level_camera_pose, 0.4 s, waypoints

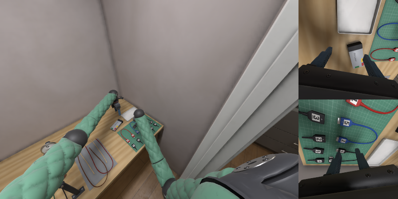R -86 762 618, -3 93 36, -97 -11 20, 38. L -331 745 746, 5 99 -16, 63 -16 -76, 86. Base. Camera 1651, 0 61 79, 100 0 0
R478690405497593536403489520038 L417686437505599484563484424086 B500500500

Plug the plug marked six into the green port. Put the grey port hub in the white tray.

R503698420508599513418499557038 L424693432488595472590498456086
